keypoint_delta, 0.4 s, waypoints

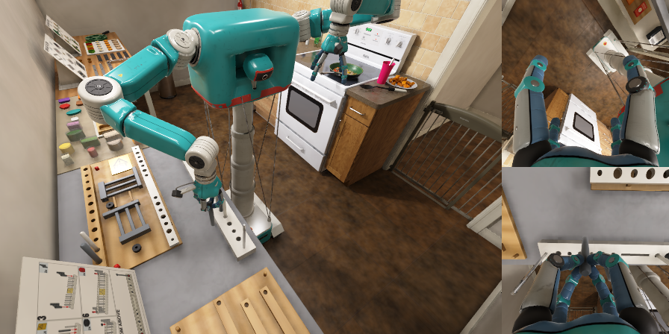R -116 596 449, -1 100 0, 22 0 98, 10, tips 0 -12 122, 12 0 121, 0 12 121, -12 0 121. L 283 318 827, 0 100 0, -83 0 -56, 126, tips 0 73 123, 73 0 123, 0 -73 123, -73 0 123. Base. Camera 764, 2 69 72, 100 -3 0

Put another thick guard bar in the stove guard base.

R557507523502500507498501487t500513493i483500489m500482489r517500490 L500500500 B500500500
